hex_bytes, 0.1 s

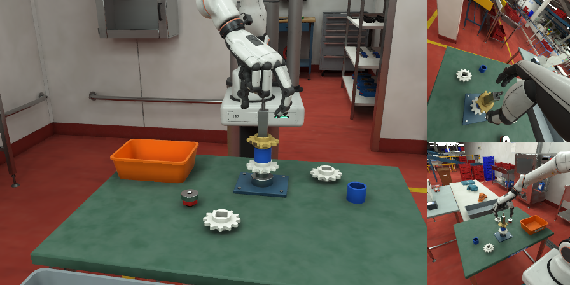R 120 287 1041, 0 100 0, 74 0 -67, 92, tips 21 10 177, 34 123 178, 9 123 178, -14 57 94, -31 55 84. Base. Camera 517, -1 35 94, 100 2 0

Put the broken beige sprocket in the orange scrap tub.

7FF7FE8FC800800800533800800800800800800800800800800800800800800800800800800
